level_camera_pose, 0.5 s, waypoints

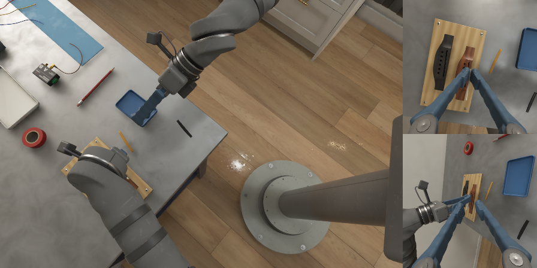R -145 565 224, -67 62 -41, 21 69 69, 26. L -242 679 115, -24 95 21, 62 -2 78, 2. Camera 735, 0 96 29, 100 0 0
R464641306433562459521569569026 L439670279476595521562498578002

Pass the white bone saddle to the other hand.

L439672278476595520563500578000
